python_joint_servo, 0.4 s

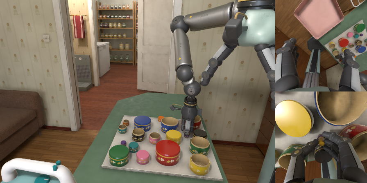R joints 54 80 -110 119 -45 -30 -95, 235 -400 51, -5 -4 -100, -83 -56 6, 14, tips 0 -16 144, 23 12 146, 0 16 147, -23 12 146. L joints 123 -10 -118 69 -70 42 -101, 554 -84 441, 0 0 -100, 0 -100 0, 126, tips 0 76 145, 23 -74 147, 0 -74 147, -23 -74 147. Torso joints 900. Base. Camera 932 54 564, -59 -73 -36, -78 63 0
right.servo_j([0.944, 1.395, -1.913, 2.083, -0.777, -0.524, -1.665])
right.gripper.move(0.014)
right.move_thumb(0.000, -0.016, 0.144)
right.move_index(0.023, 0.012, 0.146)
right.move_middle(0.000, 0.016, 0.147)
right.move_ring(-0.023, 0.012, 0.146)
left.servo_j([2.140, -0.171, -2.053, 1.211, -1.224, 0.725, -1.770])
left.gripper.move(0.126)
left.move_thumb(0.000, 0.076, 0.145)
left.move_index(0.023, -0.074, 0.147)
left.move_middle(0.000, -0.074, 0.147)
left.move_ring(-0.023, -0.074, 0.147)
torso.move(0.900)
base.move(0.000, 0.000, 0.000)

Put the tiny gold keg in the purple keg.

right.servo_j([0.935, 1.386, -1.916, 2.069, -0.761, -0.524, -1.673])
right.gripper.move(0.000)
right.move_thumb(0.000, -0.013, 0.144)
right.move_index(0.023, 0.013, 0.146)
right.move_middle(0.000, 0.010, 0.145)
